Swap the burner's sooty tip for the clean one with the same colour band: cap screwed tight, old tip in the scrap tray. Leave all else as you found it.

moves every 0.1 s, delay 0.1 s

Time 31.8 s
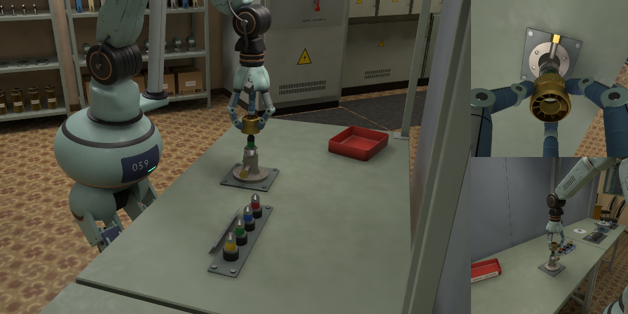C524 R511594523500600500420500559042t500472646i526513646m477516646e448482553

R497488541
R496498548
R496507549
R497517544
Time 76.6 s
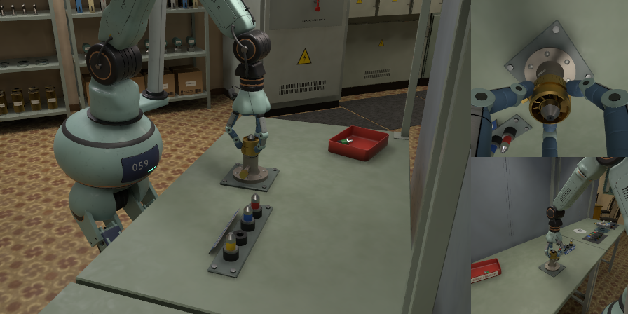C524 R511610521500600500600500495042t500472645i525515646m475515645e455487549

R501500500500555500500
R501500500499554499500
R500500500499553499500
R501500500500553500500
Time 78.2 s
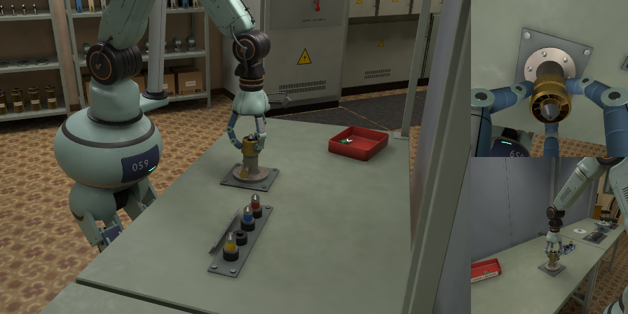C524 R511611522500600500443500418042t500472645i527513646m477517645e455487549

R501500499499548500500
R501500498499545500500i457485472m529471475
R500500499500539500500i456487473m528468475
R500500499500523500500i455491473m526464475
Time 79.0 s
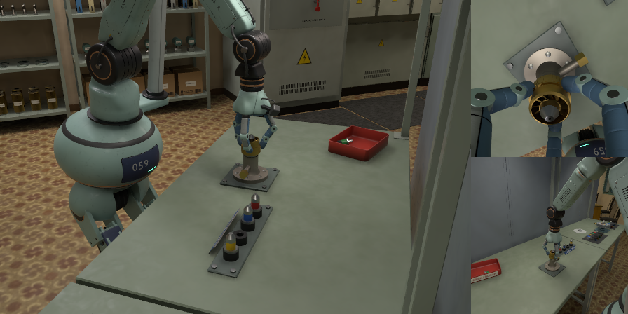C524 R511611521500600500401500490042t500472645i528508645m479521645e455487549

R500500500500508500500
R499500501499512501500t501531484i455494473m527461472
R500500501499512501500
R500500501500510500500t501531484i455495473m526460471
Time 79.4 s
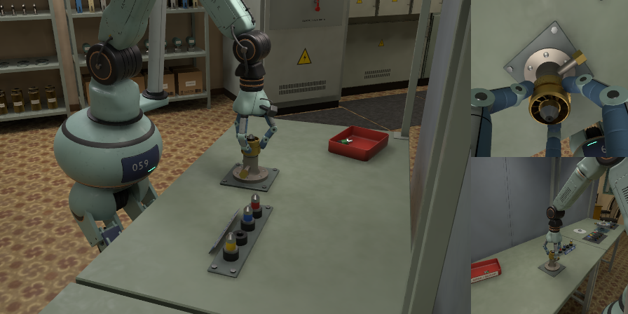C524 R511611521500600500400500498042t500472645i527509645m478520645e455487549

R499500501500507500500
Rt501531483i455496473m526459471
R500500501t501531484i454497473m526458471
hold
R500500500500500500500t501531484i454498474m525457471
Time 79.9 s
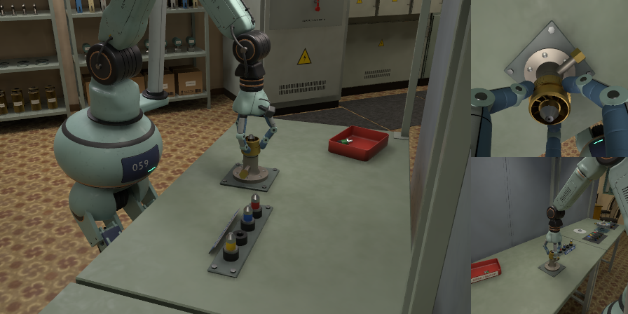C524 R511611521501600500400501504042t500472645i527509645m478520645e455487549

hold
hold
Rt501531484i455498473m526457470
Rt501524489i462496480m529466475
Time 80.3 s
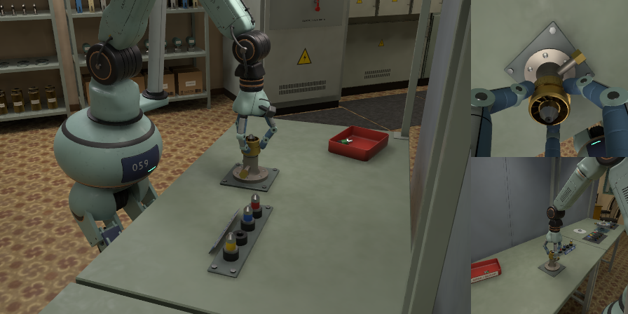C524 R511611521501600500400501502042t500472645i526511645m477520645e455487548

R499500502500504501500t500508497i488497496m511487495
R500499502499505501500t500499500i501500500m500501500
R500499501499505501500t500497500i502502500m497501500
Rt500496500i502504500m494501500
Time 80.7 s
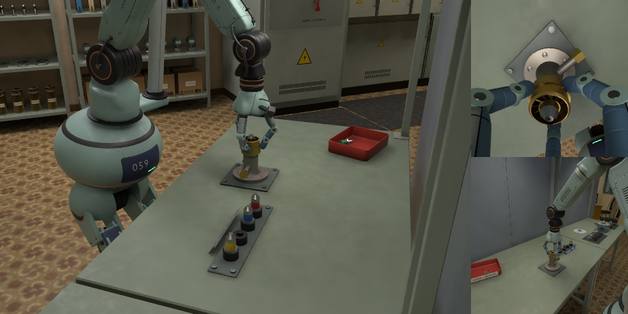C524 R511611521500600500400500504045t500470645i529509646m478521645e455487549

Rt500492500i505507500m491501500
Rt500493501i505508501m492499501
Ri503506501m495498501
hold
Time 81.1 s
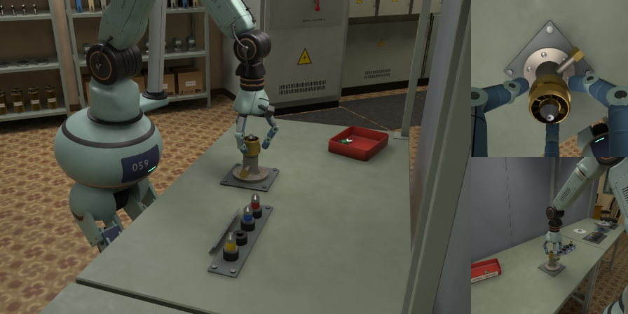C524 R511610521500600499400500507059t500463646i533516646m469522646e455487549

hold
R500499500t500494500i505503500m494502500
R500490500t500486500i512507500m487506500
R500480500
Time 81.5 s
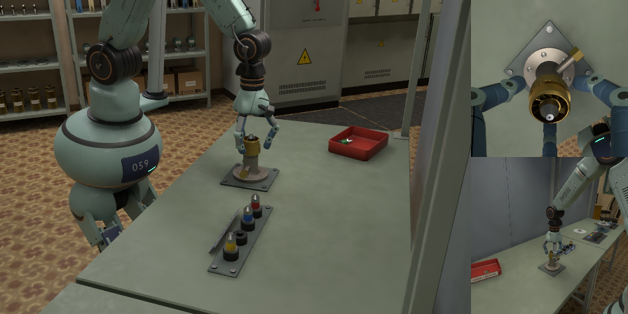C524 R511610521499600500400500507068t500458646i537521647m464521647e455487549

R500468500
R499459501
R495455502
R489455504
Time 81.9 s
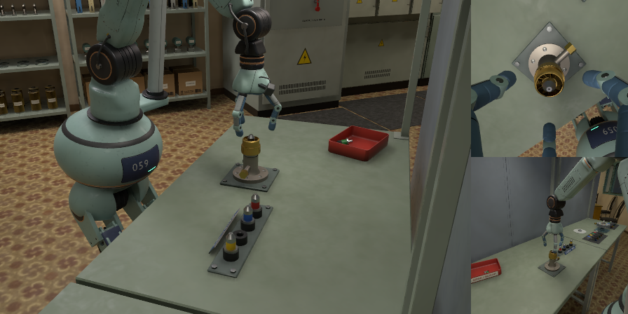C524 R511595522500600499400500507089t500448646i546526647m454526646e448482552

R479461508
R469469511
R465477512
R466484512
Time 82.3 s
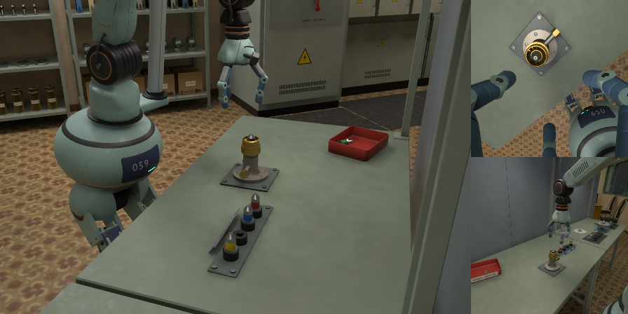C524 R501579525500600499400500507090t500447646i546526647m454526646e434476560

R473490509
R483494505
R492497503
R498499501
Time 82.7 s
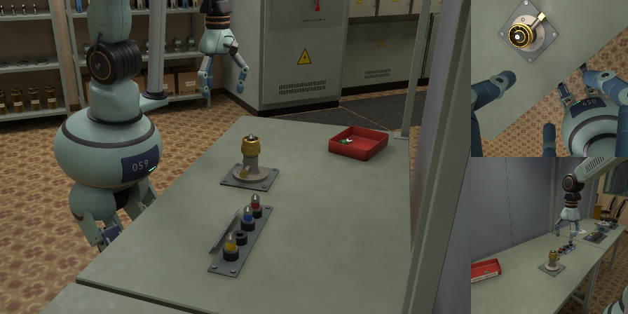C524 R490575529500600499400500507090t500447646i546526647m454526646e422474566

hold
hold
hold
hold
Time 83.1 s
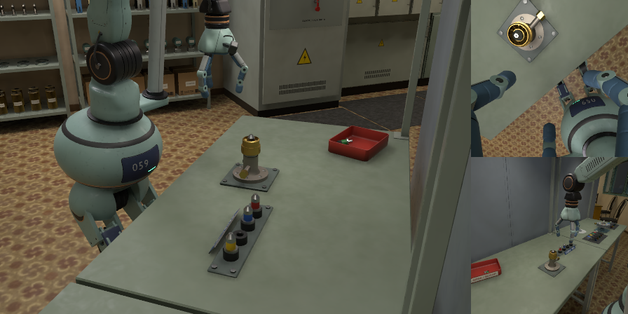C524 R490575529500600499400500507090t500447646i546526647m454526646e421474567

hold
hold
hold
hold
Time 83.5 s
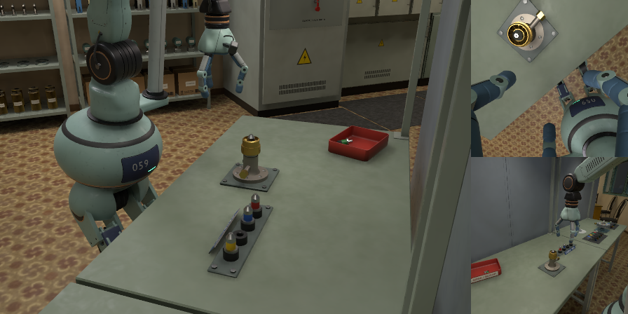C524 R490575529500600499400500507090t500447646i546526647m454526646e421474567

hold
hold
hold
hold
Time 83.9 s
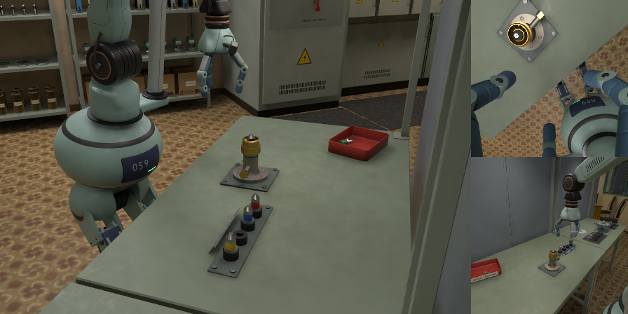C524 R490575529500600499400500507090t500447646i546526647m454526646e421474567

done
